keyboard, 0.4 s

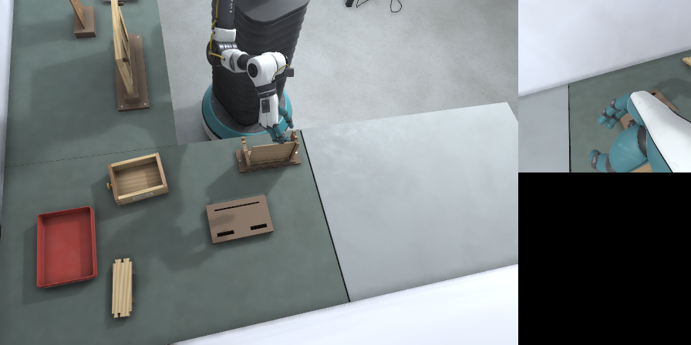R 212 1017 590, 67 71 -22, -34 3 -94, 39, tips 15 21 124, 23 74 126, 6 76 125, -10 40 66, -21 39 59. Base. Camera 2078, 10 91 39, 99 -11 0

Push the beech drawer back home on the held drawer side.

> a35 r1 s11 i2 e16 l3 x8 thumb 0 -2 1 index 0 -2 1 middle 0 -2 1 ring 0 0 2 little 0 0 2
